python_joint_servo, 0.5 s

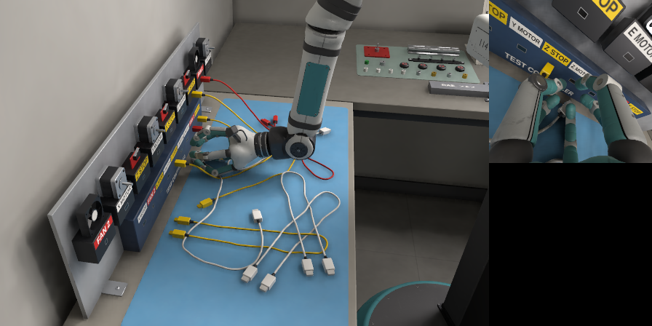R joints 20 83 89 -2 -70 108, 713 -226 49, 93 -30 -23, -36 -88 -30, 35, tips 0 -24 146, 24 -7 146, 15 20 147, -16 22 146, -25 -9 146. Torso joints 896. Camera 723 708 688, -10 -80 -59, -99 14 -1
arm.servo_j([0.346, 1.456, 1.557, -0.033, -1.216, 1.893])
arm.gripper.move(0.035)
arm.move_thumb(0.000, -0.024, 0.146)
arm.move_index(0.024, -0.007, 0.146)
arm.move_middle(0.015, 0.020, 0.147)
arm.move_ring(-0.016, 0.022, 0.146)
arm.move_little(-0.025, -0.009, 0.146)
torso.move(0.896)

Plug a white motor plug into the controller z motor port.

arm.servo_j([0.348, 1.472, 1.546, -0.037, -1.239, 1.891])
arm.gripper.move(0.029)
arm.move_thumb(0.000, -0.023, 0.147)
arm.move_index(0.022, -0.007, 0.146)
arm.move_middle(0.013, 0.018, 0.147)
arm.move_ring(-0.014, 0.018, 0.146)
arm.move_little(-0.022, -0.007, 0.146)
